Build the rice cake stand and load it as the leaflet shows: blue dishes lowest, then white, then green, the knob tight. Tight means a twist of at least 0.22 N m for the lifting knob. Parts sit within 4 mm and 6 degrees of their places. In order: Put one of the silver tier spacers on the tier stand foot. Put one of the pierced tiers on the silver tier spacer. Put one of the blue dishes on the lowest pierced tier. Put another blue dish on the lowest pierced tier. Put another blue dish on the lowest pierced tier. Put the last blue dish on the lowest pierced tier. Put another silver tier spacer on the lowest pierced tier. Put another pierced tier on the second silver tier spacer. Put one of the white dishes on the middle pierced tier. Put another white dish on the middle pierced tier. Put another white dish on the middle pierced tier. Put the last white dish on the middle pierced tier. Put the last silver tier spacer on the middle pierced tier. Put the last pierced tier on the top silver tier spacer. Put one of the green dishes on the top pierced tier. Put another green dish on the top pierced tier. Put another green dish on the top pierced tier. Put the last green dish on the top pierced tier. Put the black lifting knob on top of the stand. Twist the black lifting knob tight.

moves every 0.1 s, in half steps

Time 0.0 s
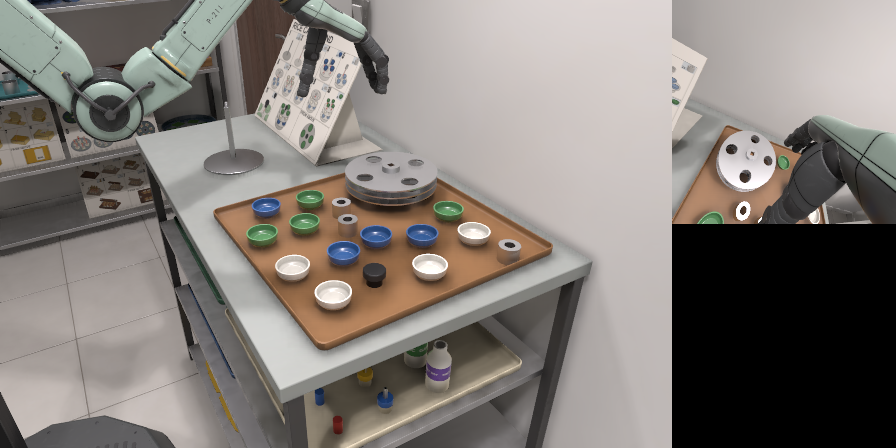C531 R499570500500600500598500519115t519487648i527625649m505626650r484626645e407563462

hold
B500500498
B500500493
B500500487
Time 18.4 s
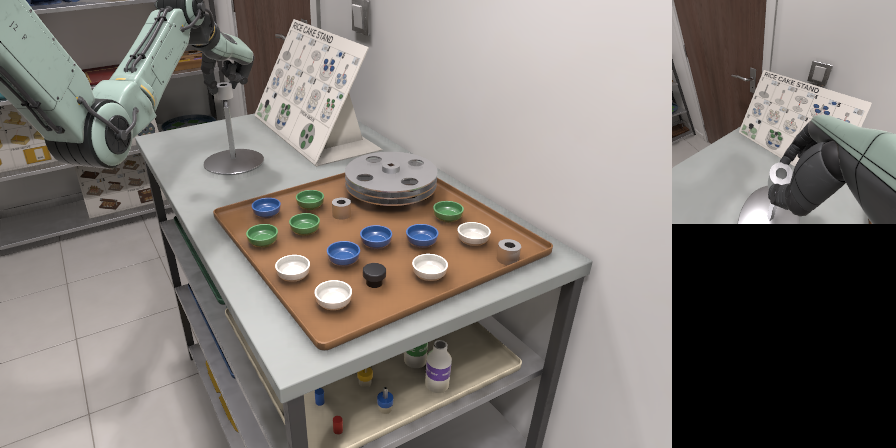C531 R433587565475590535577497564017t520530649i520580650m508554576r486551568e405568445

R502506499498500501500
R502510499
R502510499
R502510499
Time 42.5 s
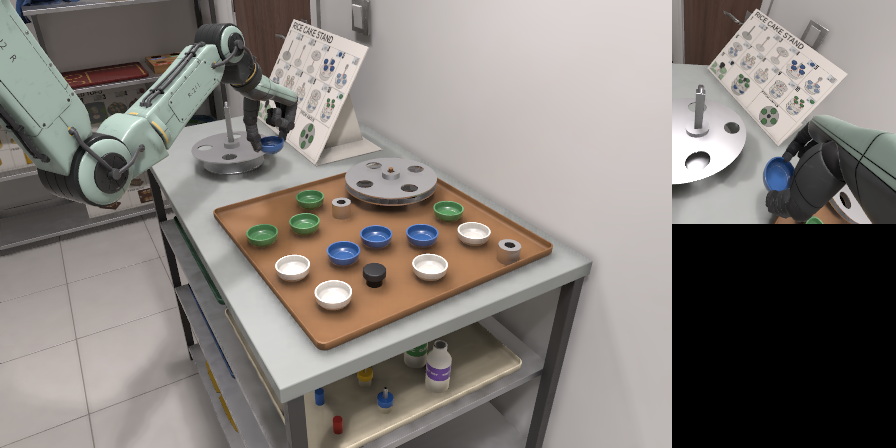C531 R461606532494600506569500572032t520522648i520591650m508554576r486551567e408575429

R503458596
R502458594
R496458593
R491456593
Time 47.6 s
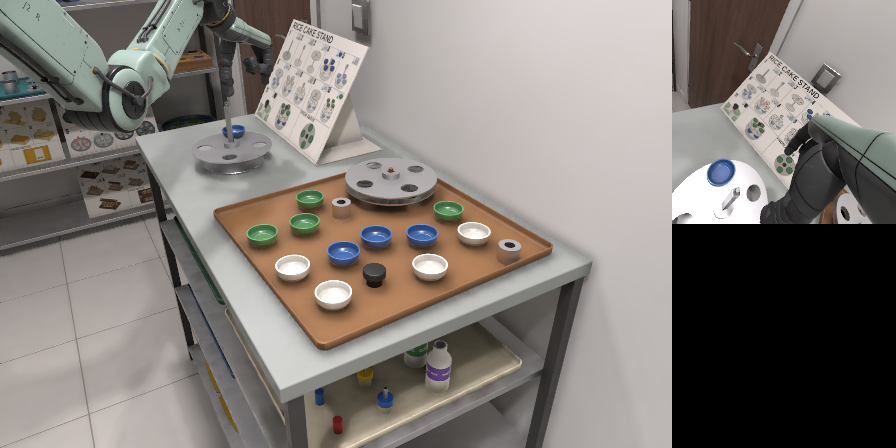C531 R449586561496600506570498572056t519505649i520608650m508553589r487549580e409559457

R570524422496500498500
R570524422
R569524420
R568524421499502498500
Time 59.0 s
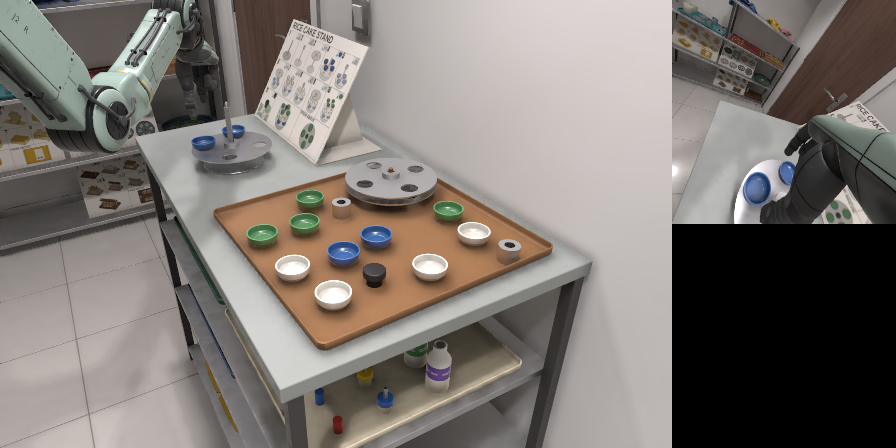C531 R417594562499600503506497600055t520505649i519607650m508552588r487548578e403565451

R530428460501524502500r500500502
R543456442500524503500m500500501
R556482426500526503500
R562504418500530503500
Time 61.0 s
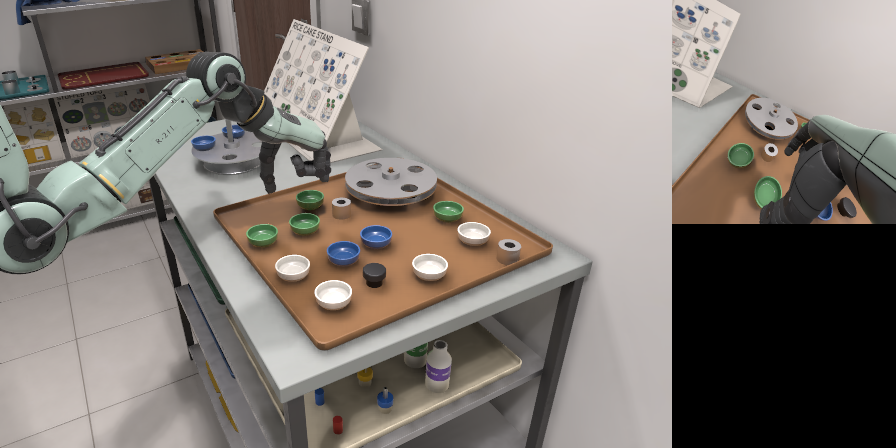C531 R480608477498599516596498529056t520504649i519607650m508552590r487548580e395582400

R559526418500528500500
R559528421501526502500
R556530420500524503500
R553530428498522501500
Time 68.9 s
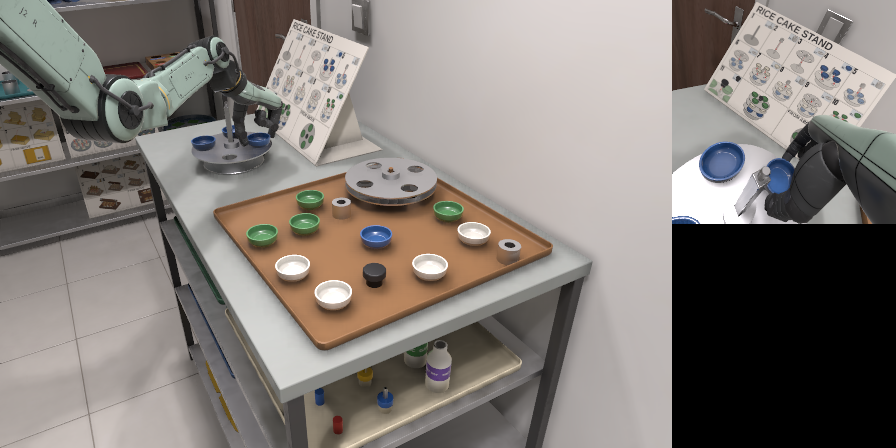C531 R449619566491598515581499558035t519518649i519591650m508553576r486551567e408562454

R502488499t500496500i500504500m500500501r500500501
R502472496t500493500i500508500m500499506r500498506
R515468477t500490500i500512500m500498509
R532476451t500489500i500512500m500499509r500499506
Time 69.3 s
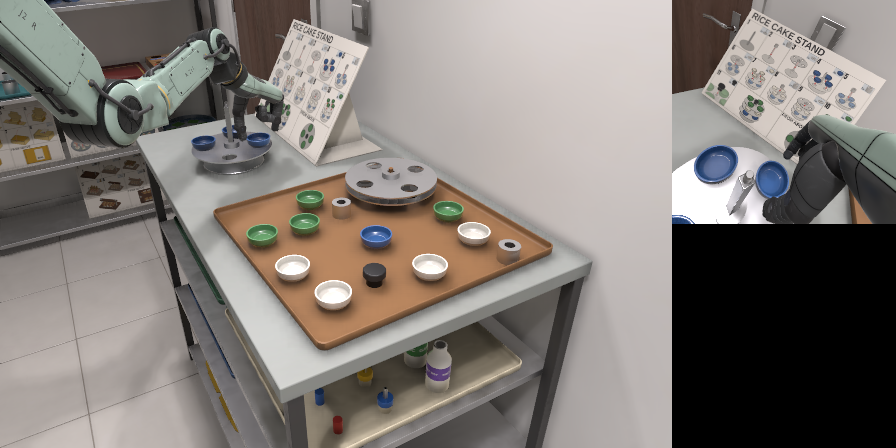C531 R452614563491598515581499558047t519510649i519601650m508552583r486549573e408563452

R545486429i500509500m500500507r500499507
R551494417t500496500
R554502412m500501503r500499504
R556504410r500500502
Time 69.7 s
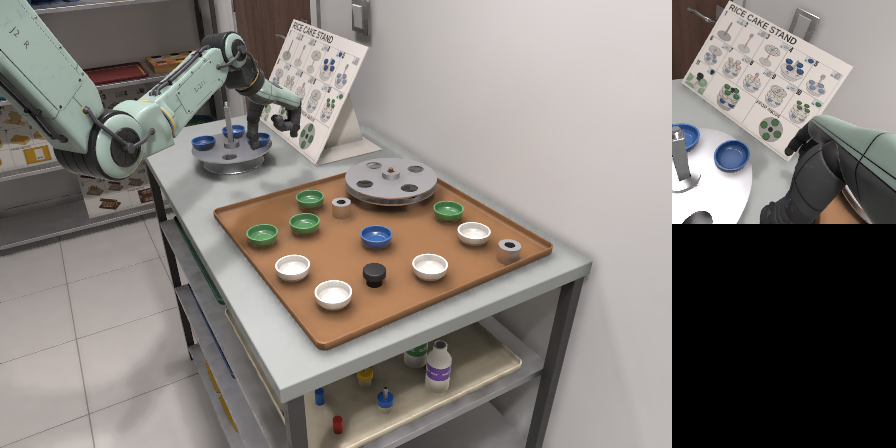C531 R463613544491598515581498558057t519504649i519608650m508552589r487548579e410570439

R556504413
R556504413
R557504412
R556506410
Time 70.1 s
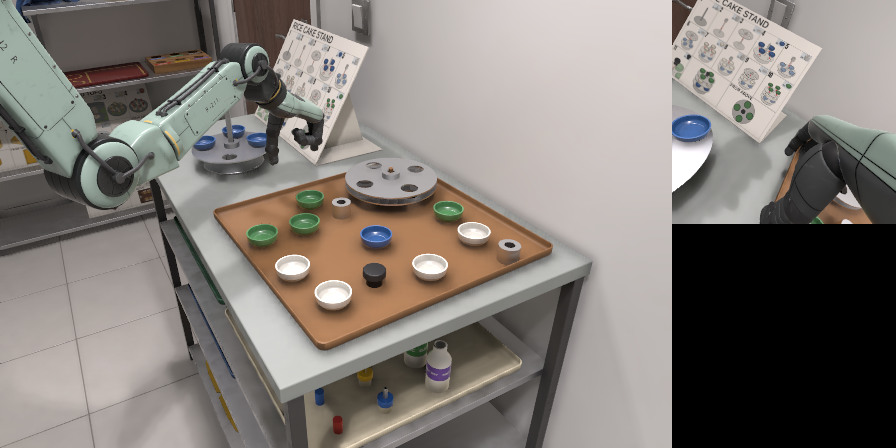C531 R475613525491598515581498558057t519504649i519608650m508553589r487548580e411575427

R554506412
R554504412
R556504413
R556504413
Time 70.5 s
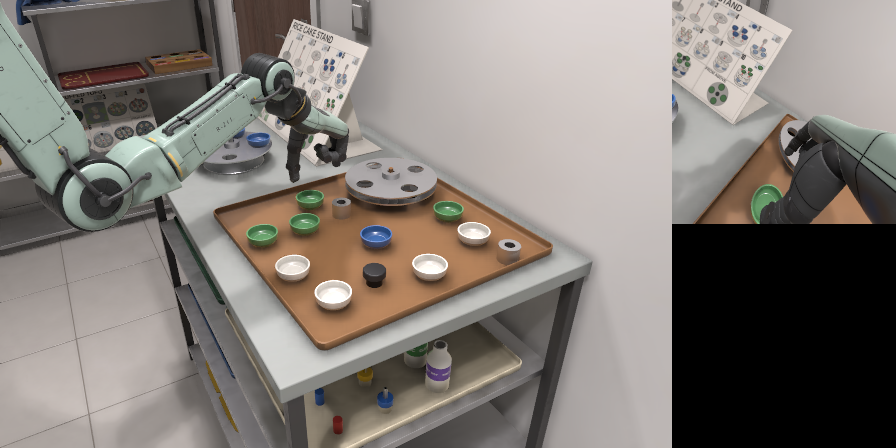C531 R487614505491598515581499558057t519504649i519608650m508553589r487548580e411578417

R556504413
R554504412
R554504412
R556504413
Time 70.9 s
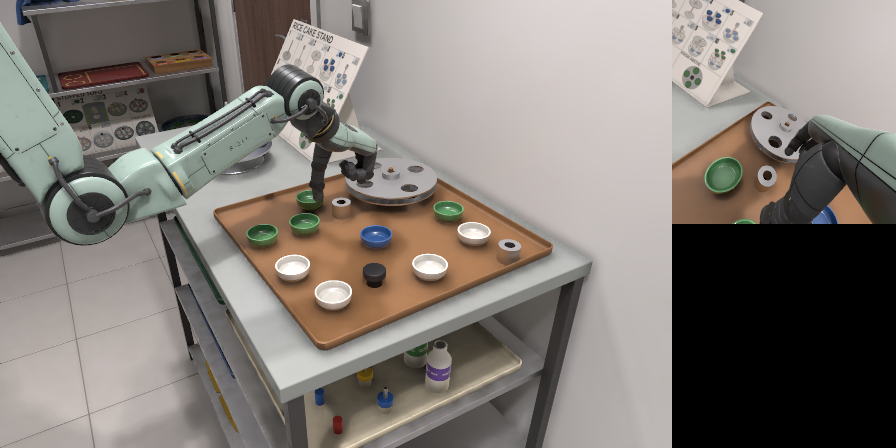C531 R500615486491598515581498558057t519504649i519608650m508553589r487548580e412579411

R556506413
R552508416
R546510426
R539512440497502500500
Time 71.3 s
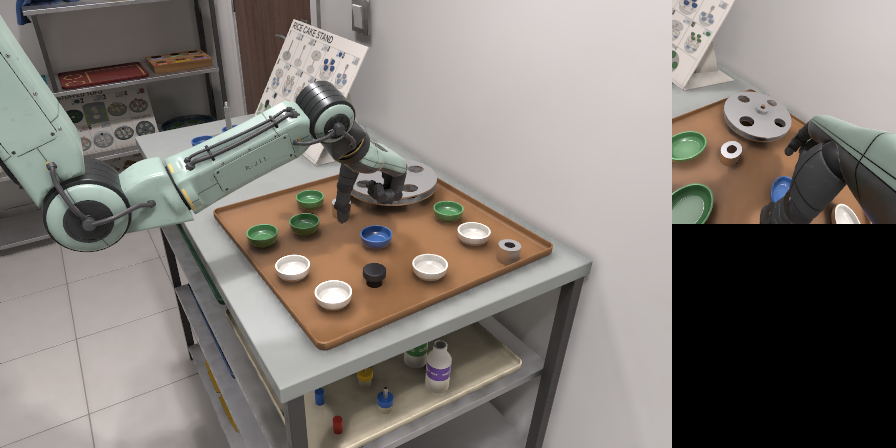C531 R510617468490598515581499558057t519504649i519608650m508553589r487548580e416578407

R527514460
R513516479
R505512491
hold
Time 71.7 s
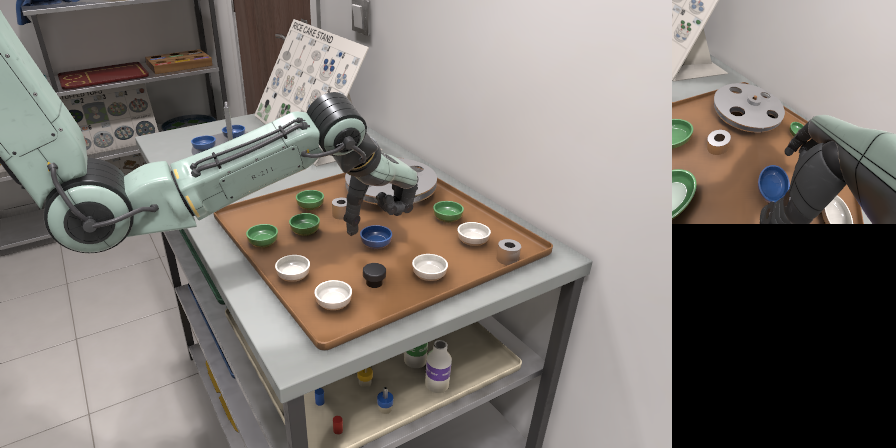C531 R514620464491599514582499558057t519504649i519608650m508553589r487548580e417578405

hold
hold
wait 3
R500518500t500503500
R501536502501498502500t500506500i500496500
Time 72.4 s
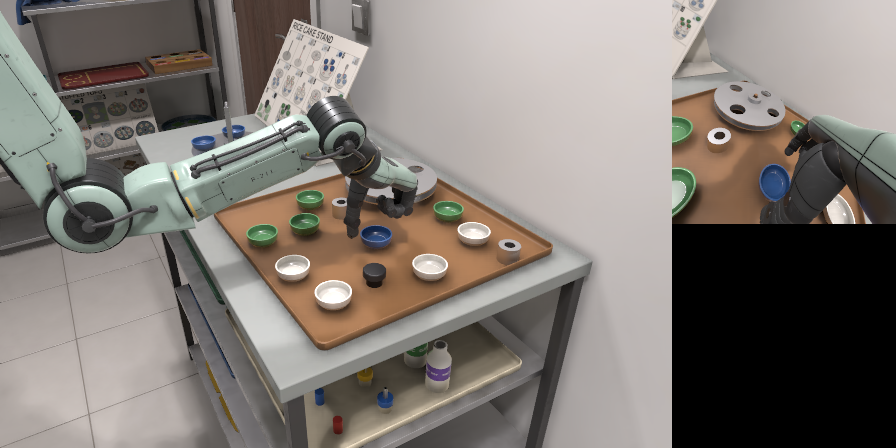C531 R513622464490599514581500558056t519505649i519608650m508553589r487548580e417578405

R501540502t500509500i500493500
R501530502t500511500i500490500
R500516500t500511500i500490500
Rt500510500i500490500
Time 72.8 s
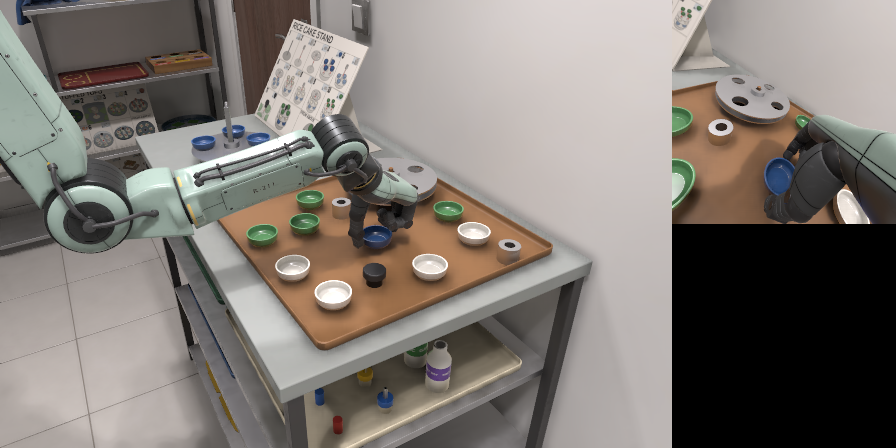C531 R514628464490598515581500559038t519518649i519596650m508553589r487548580e417578405

R500500500t500508500i500490500
Rt501501500i501496500
Rt501507499i502491499m500500497r500500498
Rt501514497i502485497m500500496r500500496
Rt501517497i502483497
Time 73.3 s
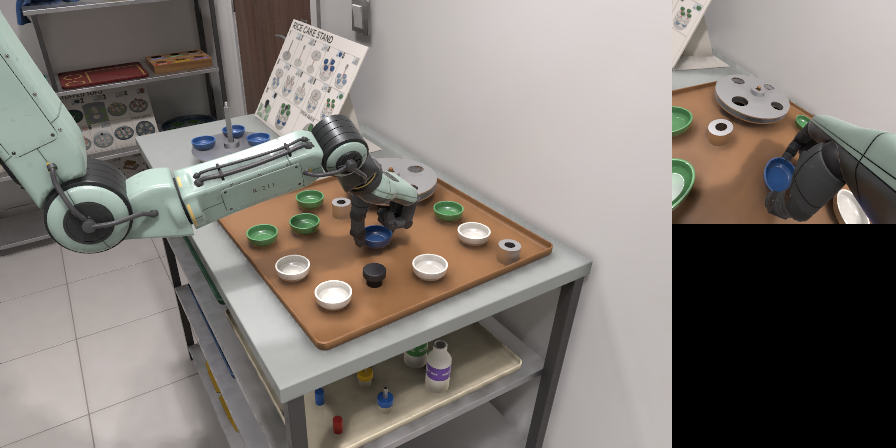C531 R514628464490598515581500559032t520521649i520591650m508553587r487548578e417578405

Rt501519497i502481497m500500496r500500496
Ri502482497m500500496r500500497
Rm500500496r500500497
Rm500500496r500501497
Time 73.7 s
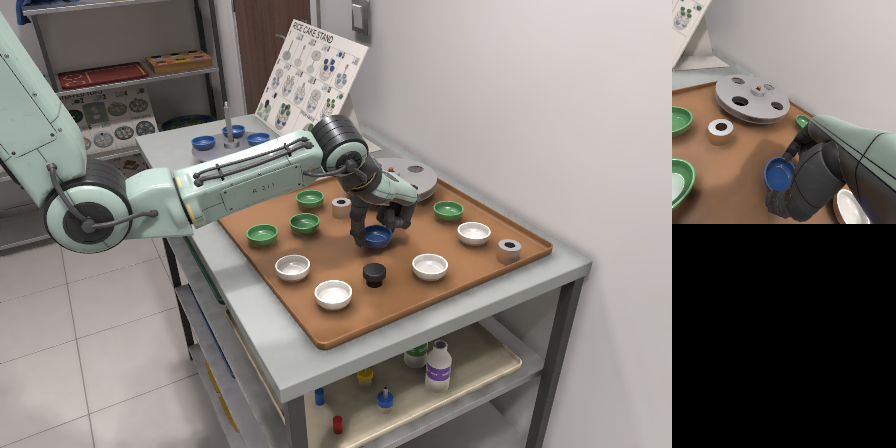C531 R514628464490598515581499559031t520521649i520591650m508553582r487549573e417578405

hold
R500496500m500500496r500501497
R498480501
R495462504m500501497r500501497
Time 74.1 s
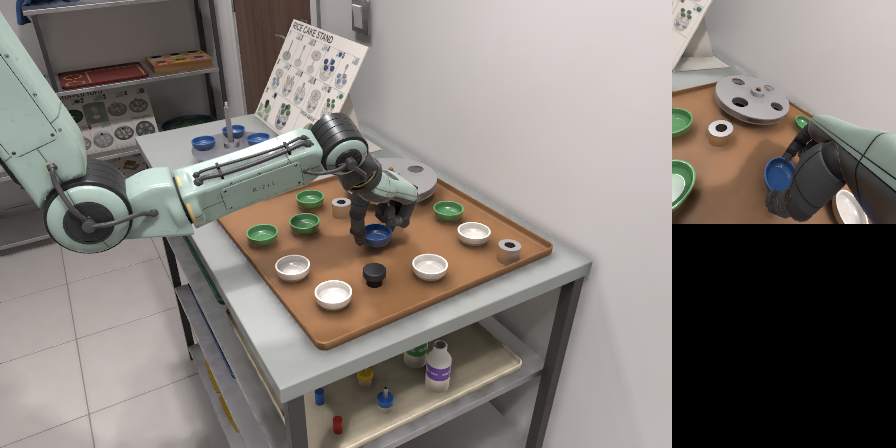C531 R514626464490598515581499559031t520521649i519591650m508553578r487550570e417578405

R484448515
R471442531
R451450551r500501499
R438464566500500500500
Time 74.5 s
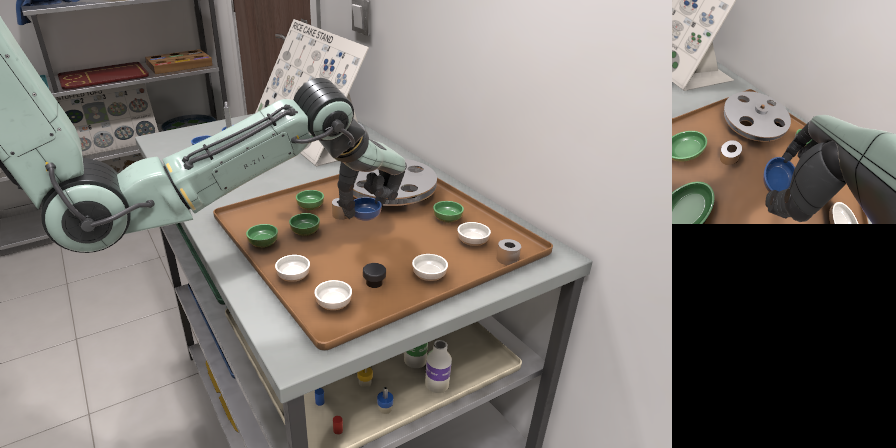C531 R507615471490598515581499558032t520521649i519591650m508554576r486551568e414579407

R432482574
R429492574
R429496574
R429498574
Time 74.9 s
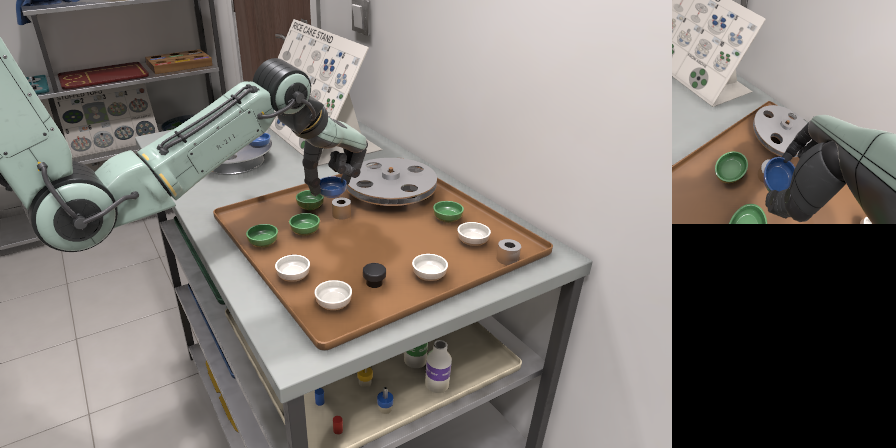C531 R492612487491598515581499558032t520521649i519591650m508554576r486551568e408580409

R430500575
R430500575
R429498574
R429498574
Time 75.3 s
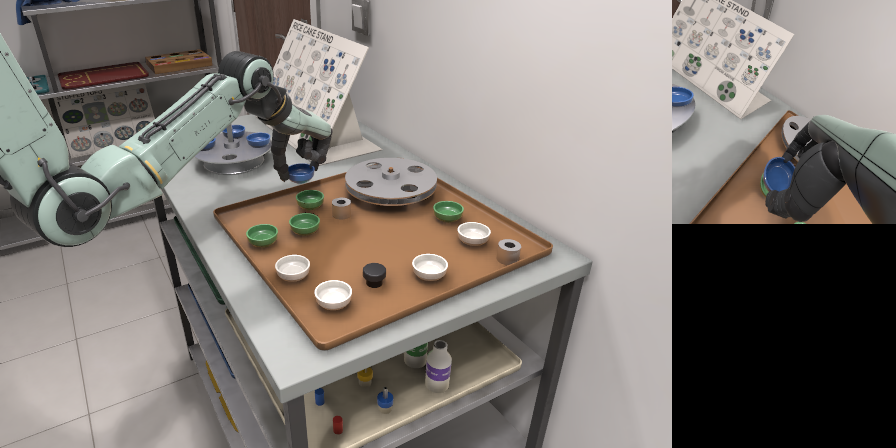C531 R476612504491599514581499558032t520522649i519591650m508554576r486551568e405580412

R429498574500500500500
R429498574
R430498575
R430498575
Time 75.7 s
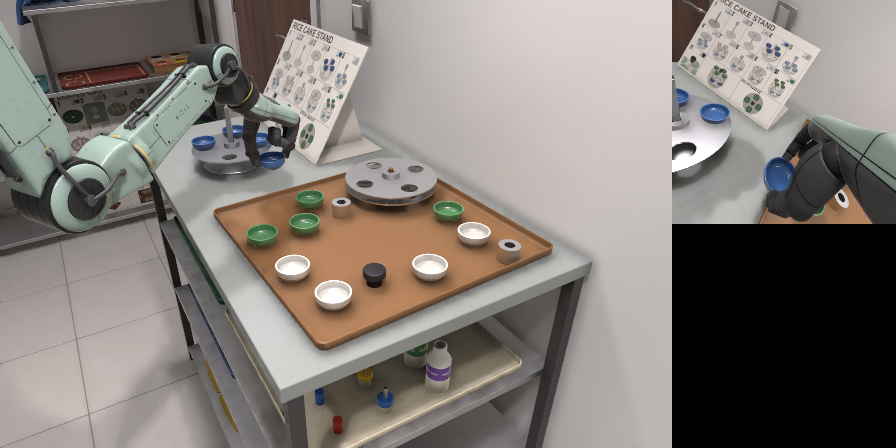C531 R460612520491599514582499558032t520521649i519591650m508554576r486551568e403579418

R429498574
R429498574
R430500573
R433502570
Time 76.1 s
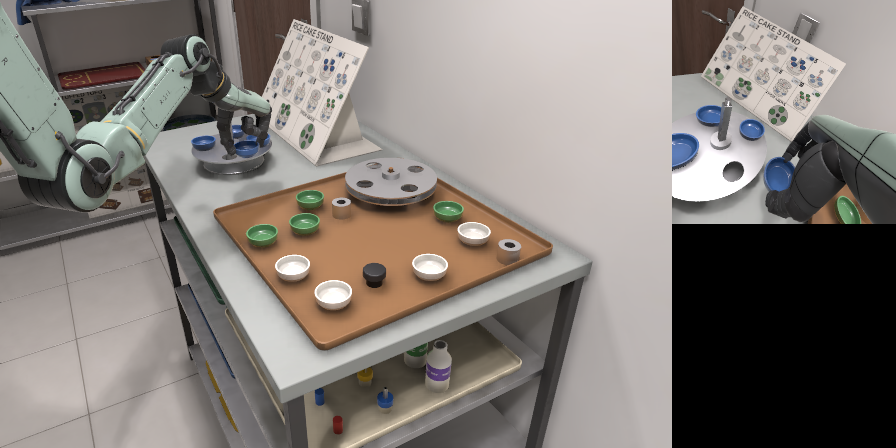C531 R444612537491599514582499558032t520522649i519591650m508554576r486551568e401576428

R443506560
R454510548
R471512531
R484512515
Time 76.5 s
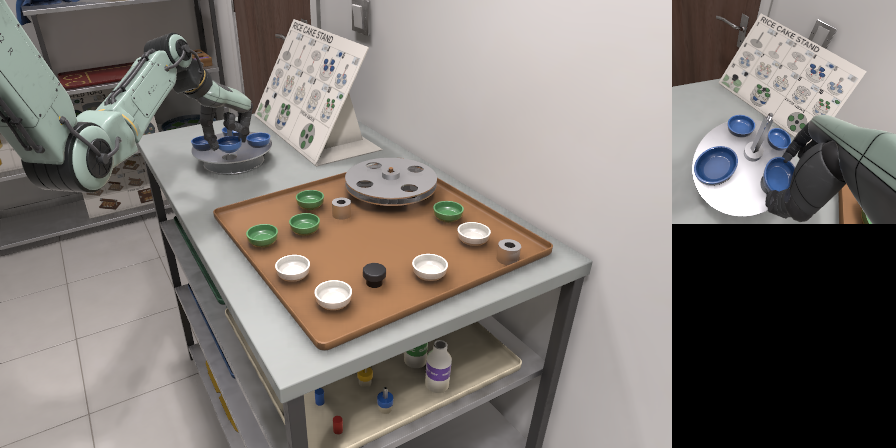C531 R434614548491599514581499558032t520522649i519591650m508554576r486551568e399574436

R494508505
hold
R502500499
hold
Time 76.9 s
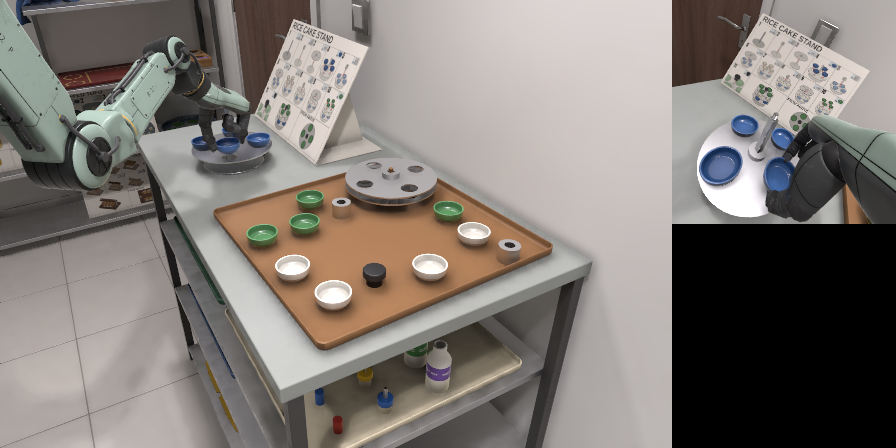C531 R433615548491599514581499558032t520521649i519591650m508554576r486551568e399573436

hold
hold
hold
R500508500
R502518499
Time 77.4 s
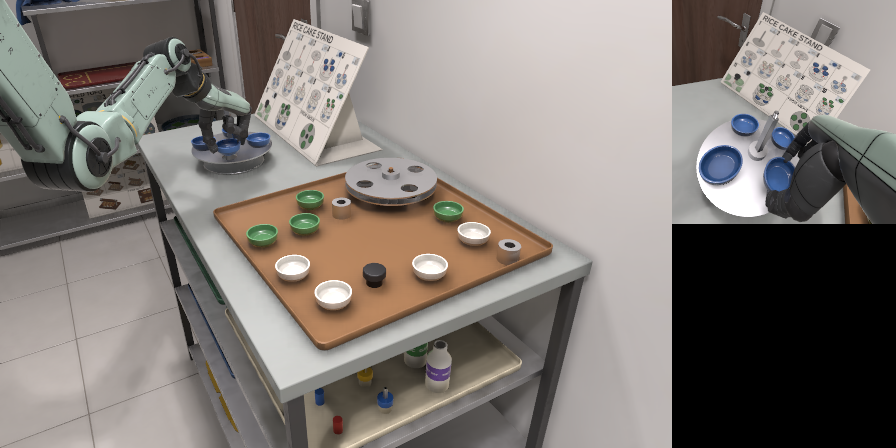C531 R434616548491599514581499558032t520521649i519591650m508554576r486551568e399574436

R500518497
R500512500
R500506500
hold
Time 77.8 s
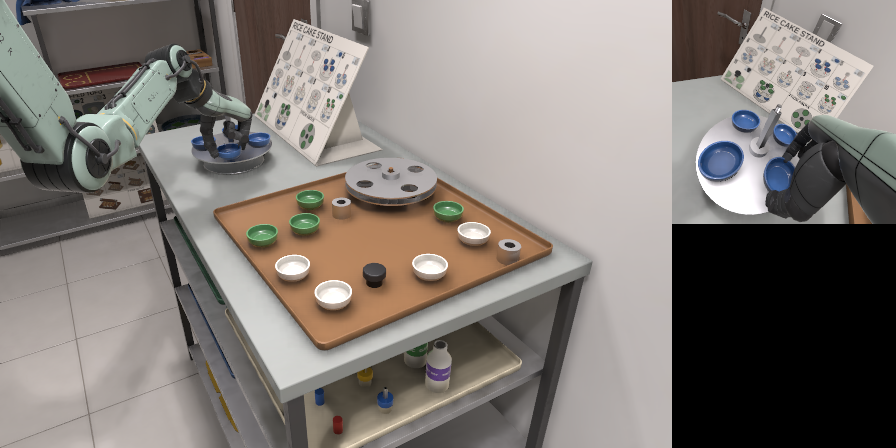C531 R434619548491599514581499558032t520521649i519591650m508554576r486551568e399574435

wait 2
R500502500t500509499i501491499
Rt500499500i500499500
Ri500501500
hold
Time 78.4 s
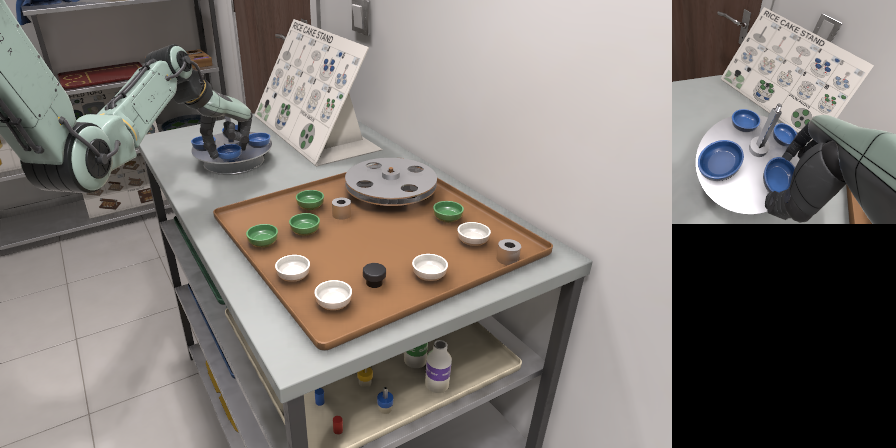C531 R434619548491599515581499558034t520519649i519592650m508554576r486551568e399574435

Rt500500499i500501500
Rt500499500i500501500
Rt500495500i500505500m500500501r500500501
R502488499t500494501i500506500m500499506r500498506
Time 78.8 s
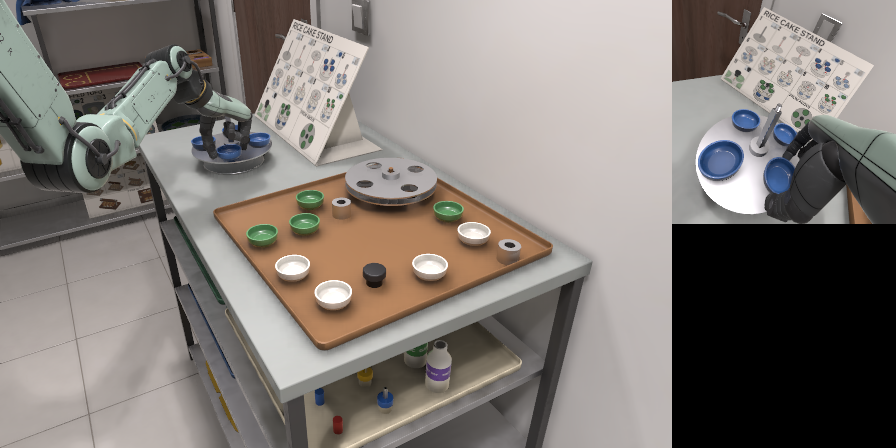C531 R434619548491599514581499558039t520517649i519595650m508554577r486551568e399574435

R503472497t500496500i500504500m500500507r500499506
R520468486502502499500t500499500m500500507r500499506
R545474466502504499500m500500507r500499506
R568484450501506502500m500499506r500499505
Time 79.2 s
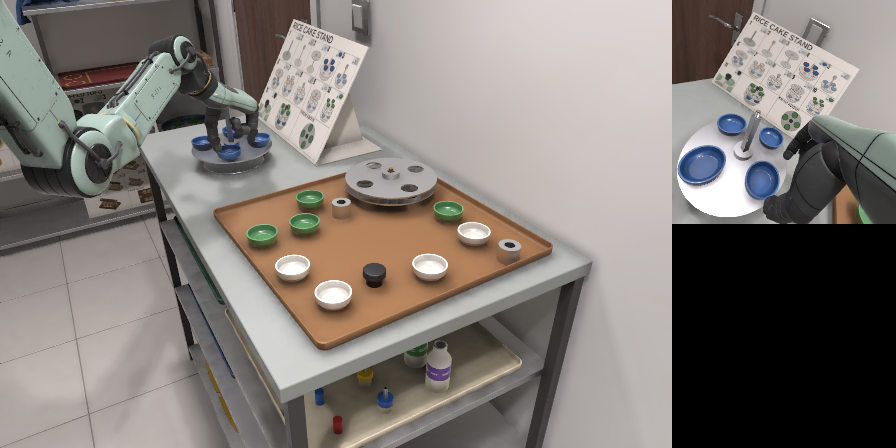C531 R440613543492598516583498556042t520514649i519598650m508553586r487549577e400575433

R581492441501506502500r500499504
R586498437503508500500
R584500439503508500500m500500501
R584502439503510500500r500500501
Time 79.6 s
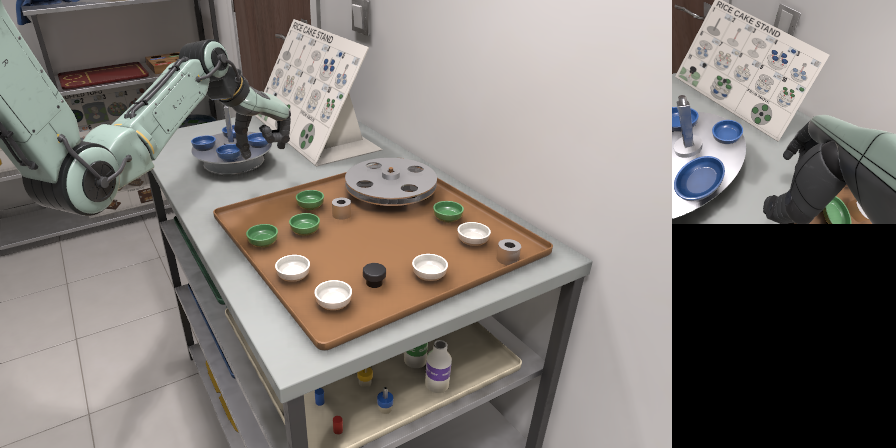C531 R459612530491598518586498552042t520514649i519598650m508552589r487549579e404577425

R584502439503510500500
R585504436503510500500
R586502437503510500500
R586502437503510500500
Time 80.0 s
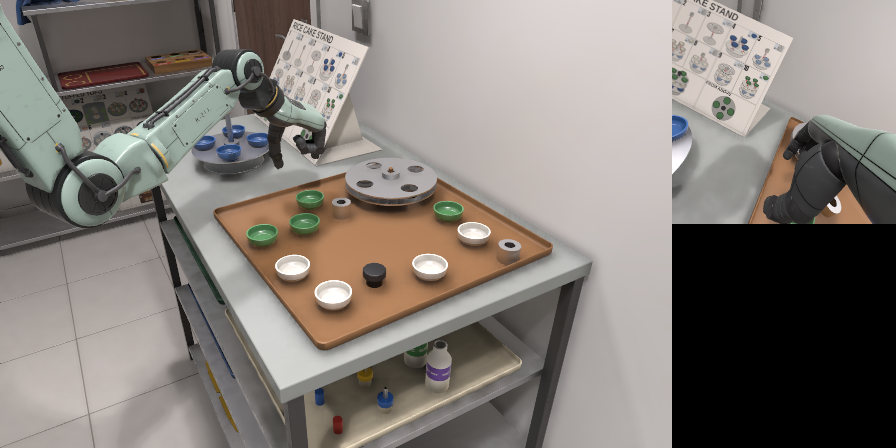C531 R478613516492597521589497545042t520514649i519598650m508553590r487549580e407578419

R583502437503512500500
R583502437502512499500
R586502437503510497500
R586502437504512499500
